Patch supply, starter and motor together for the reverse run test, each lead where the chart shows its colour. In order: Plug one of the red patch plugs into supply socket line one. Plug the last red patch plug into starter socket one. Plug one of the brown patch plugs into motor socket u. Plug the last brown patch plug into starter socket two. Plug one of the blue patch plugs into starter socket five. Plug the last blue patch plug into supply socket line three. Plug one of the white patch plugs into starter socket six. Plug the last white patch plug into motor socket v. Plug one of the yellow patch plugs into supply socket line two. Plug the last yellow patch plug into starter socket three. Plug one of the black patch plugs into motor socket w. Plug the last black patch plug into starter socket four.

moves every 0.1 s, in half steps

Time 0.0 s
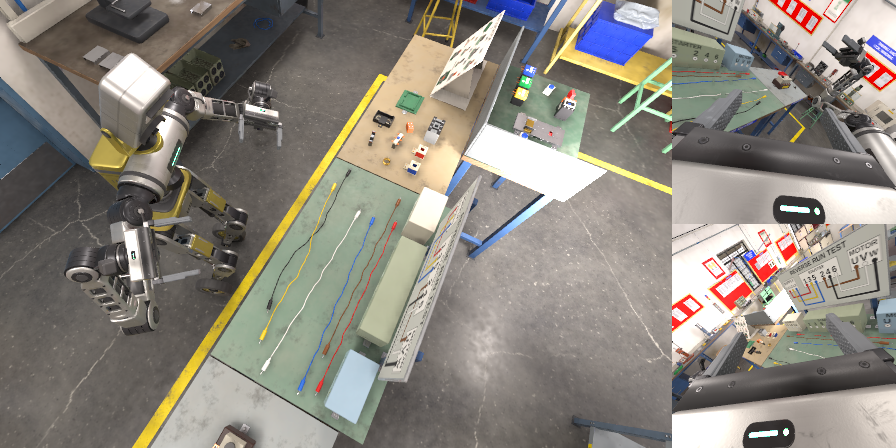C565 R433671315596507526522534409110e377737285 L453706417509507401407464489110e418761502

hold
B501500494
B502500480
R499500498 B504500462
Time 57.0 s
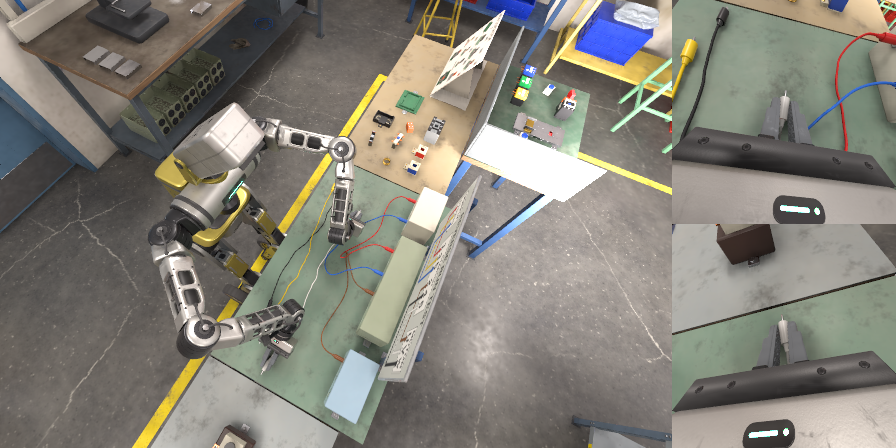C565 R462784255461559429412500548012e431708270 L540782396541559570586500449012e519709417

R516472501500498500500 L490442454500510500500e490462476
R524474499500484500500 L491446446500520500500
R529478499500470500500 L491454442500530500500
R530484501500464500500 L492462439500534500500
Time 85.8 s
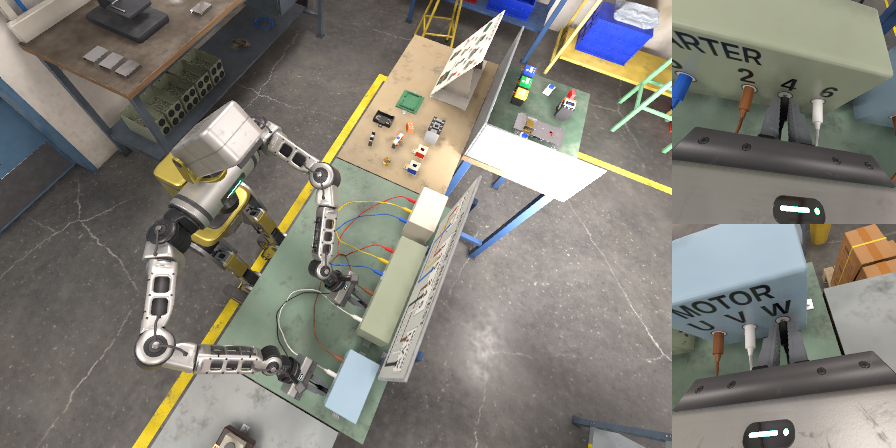C565 R510774239570562465456500410012e407709262 L542774304569562463453500412012e506710389

R523500488 L523500488
R525500487 L527500486
R523500488 L528500488
hold
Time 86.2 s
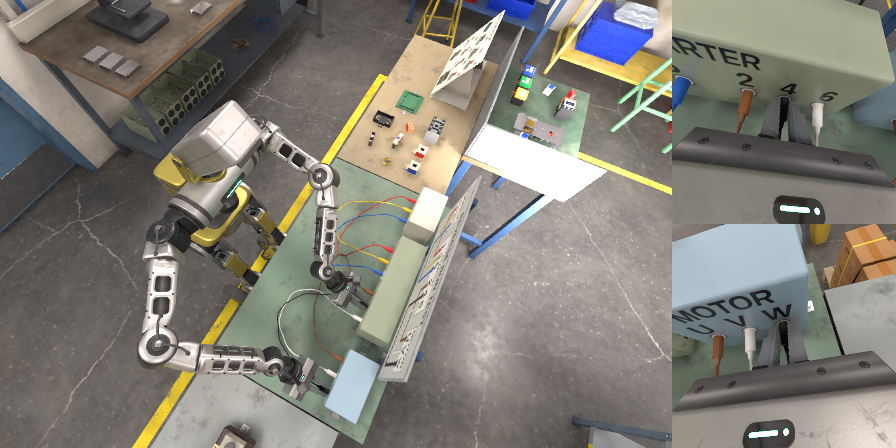C565 R511774238570562465456500410012e408709263 L543774303569563463453500412012e505711389

R518500491 L518500491
R512500494 L512500494
R509500495 L509500495
R505500497 L506500499
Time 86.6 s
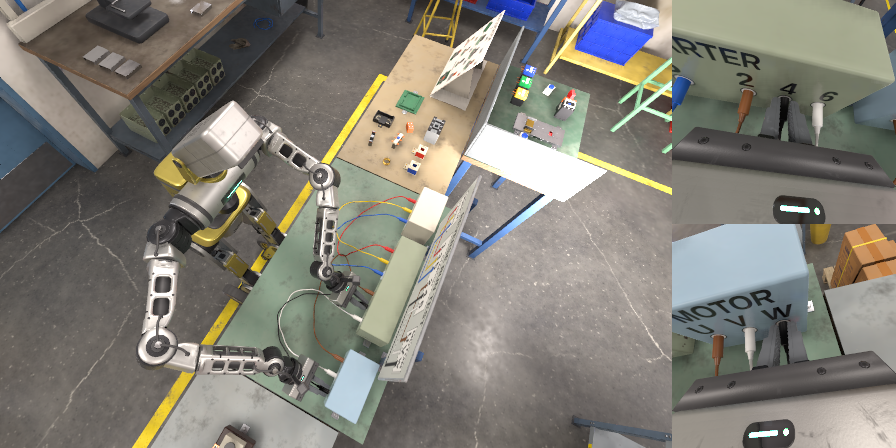C565 R511774238570562465456500410012e407709262 L543774303569562463453500412012e506710389

R500500500 L503500501
R498500501 L499500503
hold
hold
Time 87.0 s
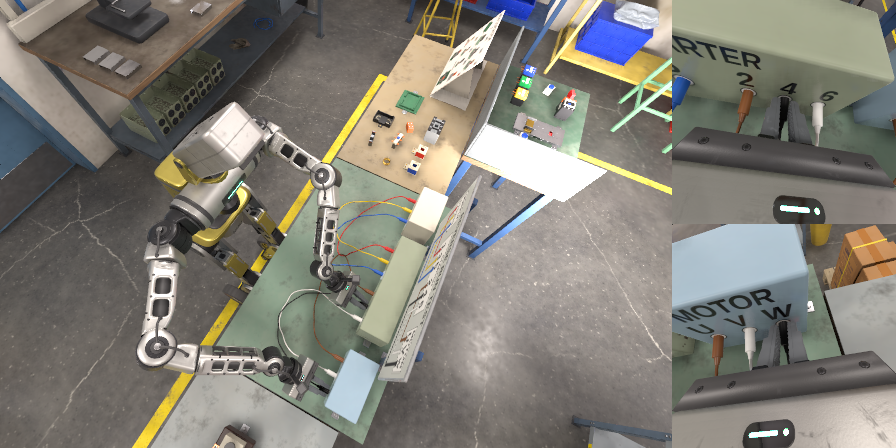C565 R511774238571561465456500410012e407710262 L543774303569561462452500412012e506710390

R500500500500500500514 L500500500500500500513
L502500499
L500500500
R496496502 L495498503
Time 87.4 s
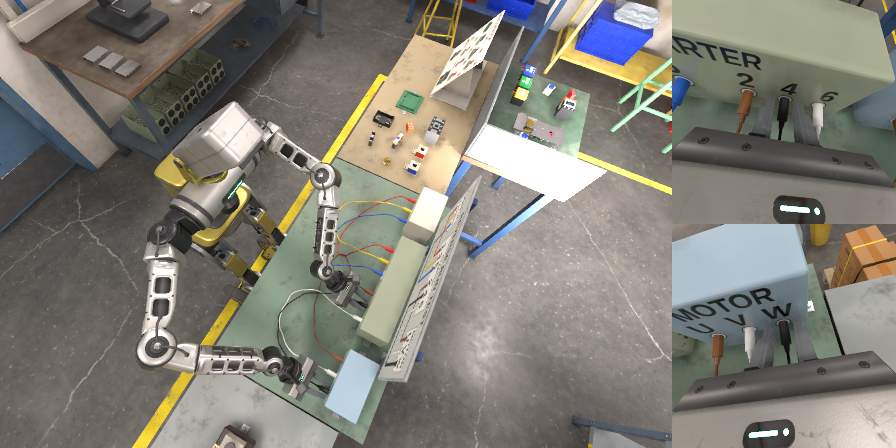C565 R511774239571561465456500410026e407710262 L543774303569562462452500412025e506710390

R486488507 L484486513
R475480513 L472474523
R463470519 L463460541
R454460524500500500506 L460452558500500500506
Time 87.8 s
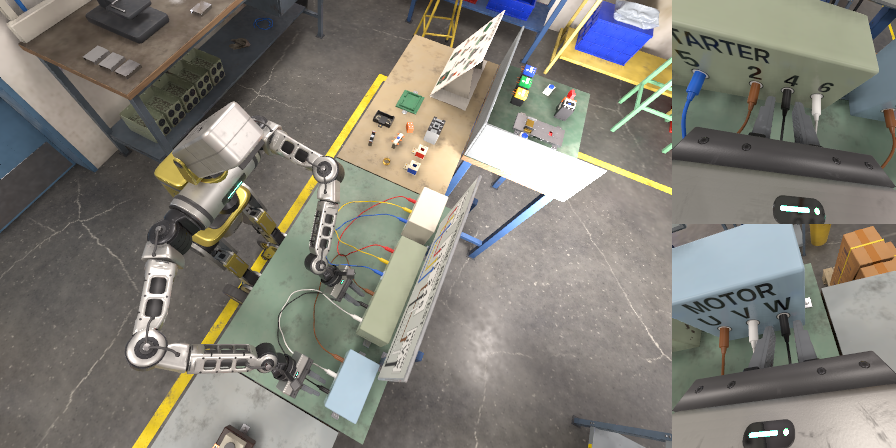C565 R507771241571561465456500410026e400708262 L538770307569561462452500412025e509705394

R447452527 L462446575e521436559
R443450529500500500518 L467446589500498500518
R441450530 L475448596
R441448530500500500518 L481450599501500502518
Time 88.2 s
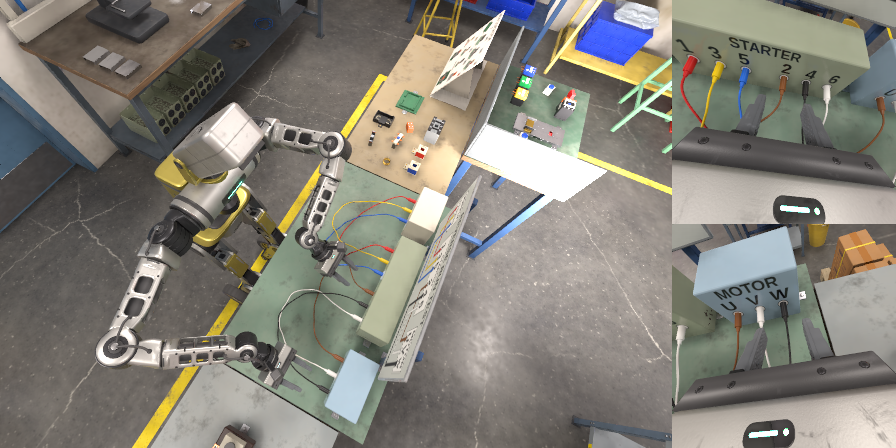C565 R493759247571561465455500411050e385708263 L530757326570561462452500412050e513692408

R441446530 L486454601
R443448529 L488458600
R454460524 L493466582
R468472516 L498476562
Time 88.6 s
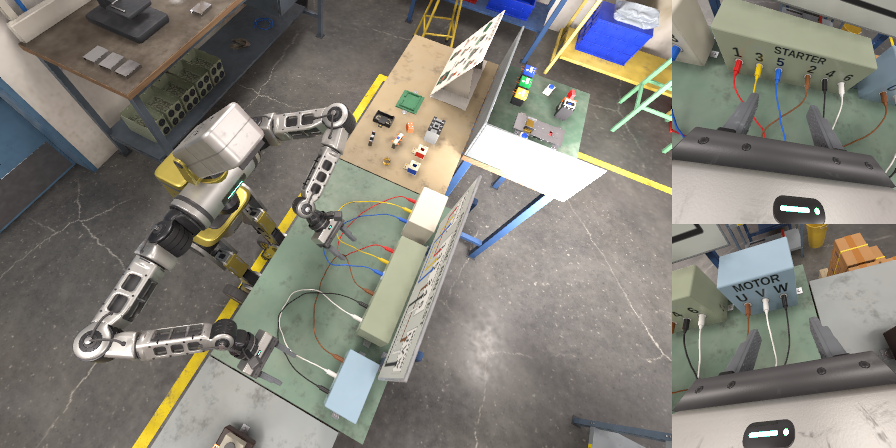C565 R483750253571561464455500410068e371712266 L527749344569561462452499412068e515684428

R482482509 L501488538502498499500
R491490505500500500503 L501494520502498499503
R496496500 L499498507
L501500502500500500500
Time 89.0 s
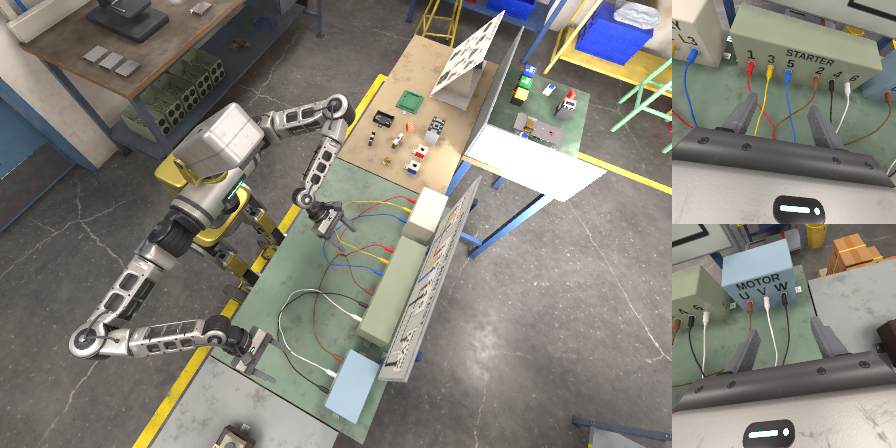C565 R479746254571561464455500411071e368713267 L527746352570561463453500412071e515683433

hold
hold
L500500500
hold
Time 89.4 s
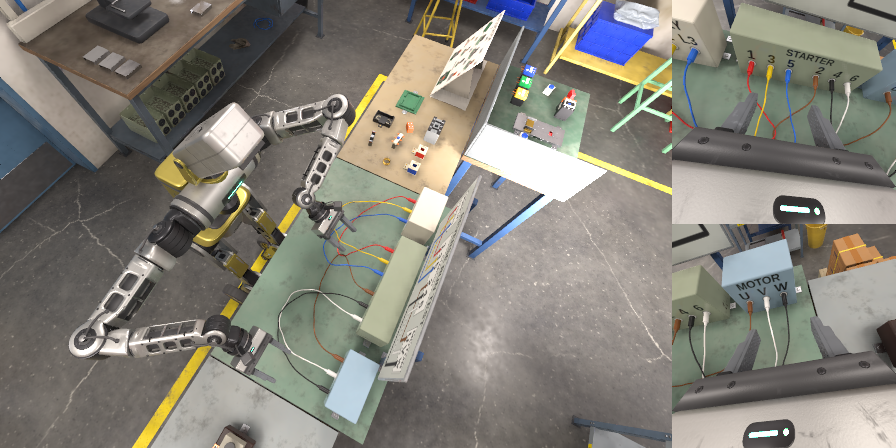C565 R479746255571561464455500411071e368713267 L527746352569561462452500412071e515683433

hold
hold
hold
hold
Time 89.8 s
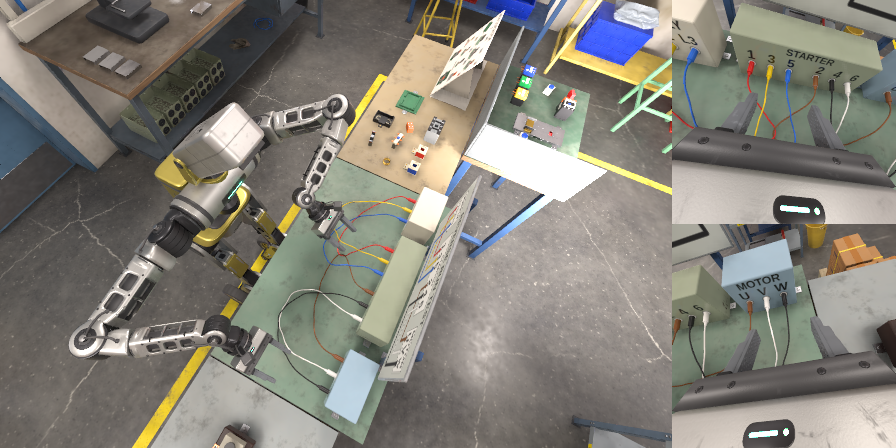C565 R479746255571561464455500411071e368713267 L527746352569561462452500412071e515683433

done
